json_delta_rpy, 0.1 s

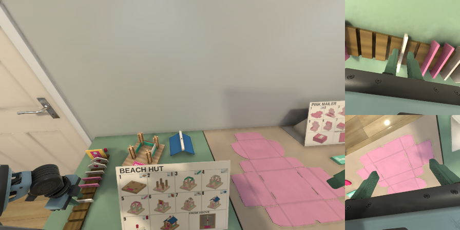R 324 -468 333, 1 -1 -100, 1 100 -1, 110. L 293 446 46, 0 0 -100, 99 17 0, 20. Base. Head 5 38. Camera 158 8 661, 79 7 -62, 9 -100 0

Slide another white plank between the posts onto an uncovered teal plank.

{"left": {"position": {"x": 0.2, "y": 0.0, "z": -4.1}}}
